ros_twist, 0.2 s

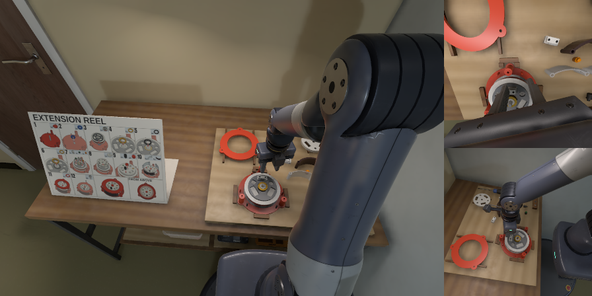R 430 26 896, 0 0 -100, 25 -97 0, 41. Base. Camera 16 159 1511, 62 4 -78, 7 -100 0

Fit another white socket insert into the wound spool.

twist: {linear: {x: 0.112, y: -0.108, z: -0.002}, angular: {x: 0.01, y: 0.00, z: 1.42}}
gripper: {position: 0.023}
cmd_vel: {linear: {x: 0.000, y: 0.000}, angular: {z: 0.00}}
